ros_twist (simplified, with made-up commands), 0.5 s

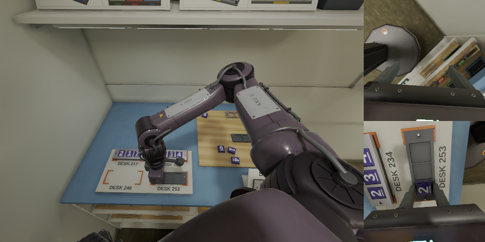R 385 -118 34, 0 0 -100, -81 59 0, 40. L 240 121 30, 7 10 -99, 99 7 7, 110. Base. Head -34 46. Camera 120 -46 643, 57 -39 -72, -57 -82 0

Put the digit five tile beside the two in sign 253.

right_twist: {linear: {x: 0.018, y: -0.038, z: 0.049}, angular: {x: -0.02, y: 0.02, z: 0.26}}
right_gripper: {position: 0.044}
left_twist: {linear: {x: 0.000, y: 0.001, z: 0.000}, angular: {x: 0.00, y: 0.00, z: 0.00}}
left_gripper: {position: 0.110}
cmd_vel: {linear: {x: 0.000, y: 0.000}, angular: {z: 0.000}}
head: {pan: 0.00, tilt: 0.00}
